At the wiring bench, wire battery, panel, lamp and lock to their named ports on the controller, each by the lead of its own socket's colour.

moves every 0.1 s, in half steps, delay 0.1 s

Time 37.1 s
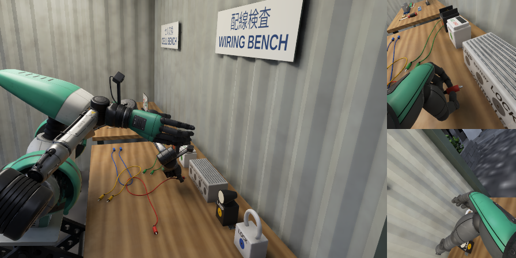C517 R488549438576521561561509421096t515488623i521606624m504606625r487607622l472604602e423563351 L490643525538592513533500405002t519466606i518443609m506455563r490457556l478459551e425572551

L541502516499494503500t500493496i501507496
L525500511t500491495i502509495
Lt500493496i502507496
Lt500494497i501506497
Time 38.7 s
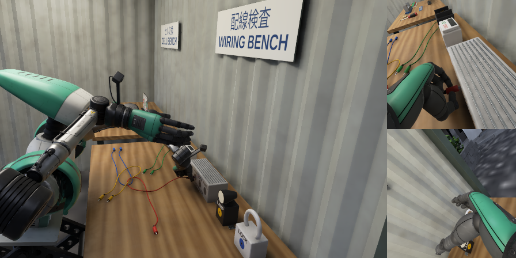C517 R488549438576521561561509421096t515488623i521606624m504606625r487607622l472604602e423563351 L500644530535593514537500407002t517466606i518443608m506455563r490457556l478459551e428576546

Lt502489495i502511494
L504498500500498500500t502483490i503517489m500500501r500501501
L505498497t504476485i505523483
L510498498500494500500t504476484i504524482
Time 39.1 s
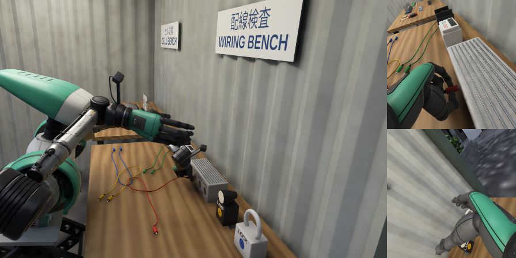C517 R488549438576521561561509421096t515488623i521606624m504606625r487607622l472604602e423563351 L500644530535593514537500407001t517465606i520443608m506455563r490457556l478459551e428576546

L514500498500490500500m500500499r499500500
L517498499500488500500t504476484
L521498501500488500500
L521498503500490500500
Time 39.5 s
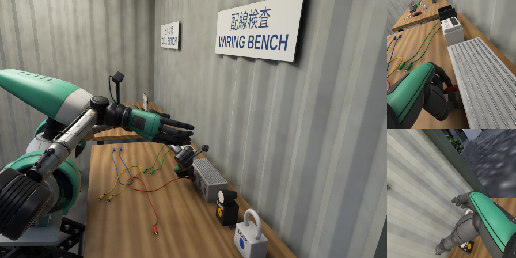C517 R488549438576521561561509421096t515488623i521606624m504606625r487607622l472604602e423563351 L502644529534593517543501410000t517465606i518443608m506455563r490457556l478459551e430577543

L521500501500492500500
L521500501
hold
hold
